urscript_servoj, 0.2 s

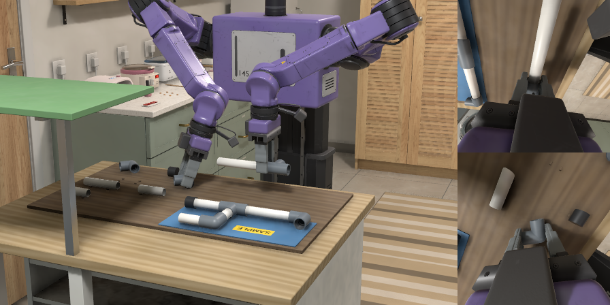R joints 119 2 43 106 -64 -67 157, 452 -63 29, 22 -26 -94, -74 -67 1, 46. L joints 121 40 49 119 -57 -73 2, 421 150 84, -1 0 -100, -100 -8 1, 27. Torso joints 772. Base. Camera 1967 907 595, -84 -47 -27, -48 88 -1
servoj([2.0825, 0.0427, 0.7536, 1.8438, -1.1156, -1.1649, 2.7403]) # right
rq_move(129) # right
servoj([2.1156, 0.6971, 0.8522, 2.0834, -0.9871, -1.2801, 0.0419]) # left
rq_move(182) # left
set_torso([0.772])
set_base([0.000, 0.000, 0.0000])

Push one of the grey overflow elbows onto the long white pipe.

servoj([2.1343, 0.0681, 0.7764, 1.8731, -1.0752, -1.1885, 2.7084]) # right
rq_move(156) # right
servoj([2.1168, 0.6977, 0.8522, 2.0852, -0.9875, -1.2801, 0.0430]) # left
rq_move(255) # left
